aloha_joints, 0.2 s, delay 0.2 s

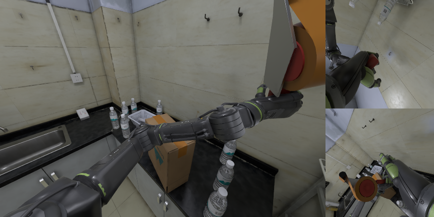R joints 100 37 -20 76 102 -98 75, 435 -181 1505, -22 92 -33, 97 18 -13, 30, tips 56 104 74, 27 144 97, 4 153 102, -17 145 98, -40 122 85. L joints 76 11 -59 108 4 -49 -44, 549 -102 1352, 94 -6 34, 4 100 6, 9, tips -3 -24 121, 22 -57 73, 12 -38 64, -8 -35 63, -20 -33 61. Torso joints 467. Base. Head 29 28. Camera 102 44 1464, 77 42 -47, 48 -88 0
[1.327, 0.196, -1.025, 1.880, 0.069, -0.847, -0.775, 0.09, -0.003, -0.024, 0.121, 0.022, -0.057, 0.073, 0.012, -0.038, 0.064, -0.008, -0.035, 0.063, -0.020, -0.033, 0.061, 1.747, 0.652, -0.353, 1.324, 1.785, -1.702, 1.312, 0.31, 0.056, 0.104, 0.074, 0.027, 0.144, 0.097, 0.004, 0.153, 0.102, -0.017, 0.145, 0.098, -0.040, 0.122, 0.085, 0.467, 0.000, 0.000, 0.000, 0.498, 0.489]

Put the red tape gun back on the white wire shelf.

[1.339, 0.195, -1.025, 1.876, 0.095, -0.860, -0.777, 0.08, -0.004, -0.025, 0.121, 0.022, -0.058, 0.072, 0.012, -0.040, 0.058, -0.008, -0.036, 0.057, -0.020, -0.034, 0.058, 1.746, 0.653, -0.353, 1.323, 1.785, -1.702, 1.312, 0.31, 0.056, 0.104, 0.074, 0.027, 0.143, 0.097, 0.004, 0.153, 0.102, -0.017, 0.145, 0.098, -0.040, 0.123, 0.086, 0.467, 0.000, 0.000, 0.000, 0.497, 0.489]
